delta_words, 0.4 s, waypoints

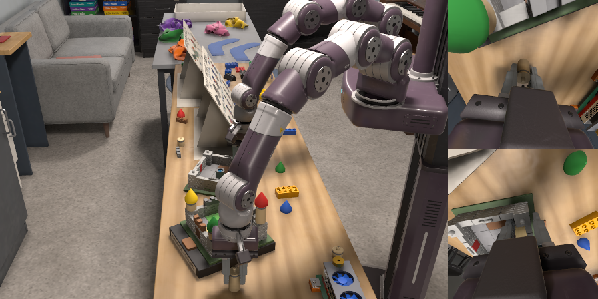R 60 723 1216, 1 100 1, 95 -1 -31, 37. L 21 731 748, 0 100 0, 100 0 -3, 24. Base. Camera 770, 0 48 88, 100 0 0

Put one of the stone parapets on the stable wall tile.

R right 7 up 48 away 17 tipaway 0 close 3 L up 75 away 6 tipaway 0 close 24 B500500500
